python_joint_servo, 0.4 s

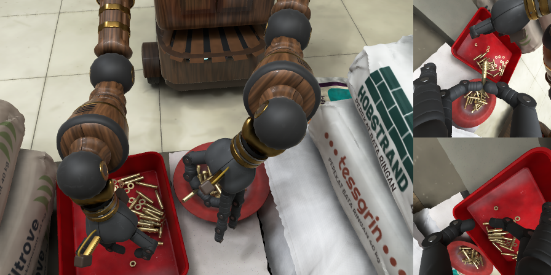R joints 59 4 52 13 -102 114, 756 -239 236, 15 18 -97, -38 -90 -22, 23, tips 0 -21 129, 23 102 129, 0 19 130, -23 103 129. L joints 73 -19 36 27 -102 67, 701 -104 349, -8 -53 -84, -73 -54 42, 0, tips 0 11 128, 23 -88 141, 0 -6 129, -23 -88 141. Torso joints 21. Camera 1101 -125 992, -63 6 -77, 11 99 -1
right.servo_j([1.022, 0.075, 0.903, 0.235, -1.782, 1.983])
right.gripper.move(0.023)
right.move_thumb(0.000, -0.021, 0.129)
right.move_index(0.023, 0.102, 0.129)
right.move_middle(0.000, 0.019, 0.130)
right.move_ring(-0.023, 0.103, 0.129)
left.servo_j([1.270, -0.336, 0.620, 0.476, -1.781, 1.174])
left.gripper.move(0.000)
left.move_thumb(0.000, 0.011, 0.128)
left.move_index(0.023, -0.088, 0.141)
left.move_middle(0.000, -0.006, 0.129)
left.move_ring(-0.023, -0.088, 0.141)
torso.move(0.021)

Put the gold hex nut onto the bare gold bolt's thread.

right.servo_j([1.004, 0.024, 0.780, 0.016, -1.780, 2.040])
right.move_ring(-0.023, 0.102, 0.129)
left.servo_j([1.306, -0.341, 0.563, 0.455, -1.805, 0.608])
left.move_thumb(0.000, -0.001, 0.121)
left.move_index(0.023, -0.087, 0.141)
left.move_middle(0.000, 0.012, 0.117)
left.move_ring(-0.023, -0.087, 0.141)
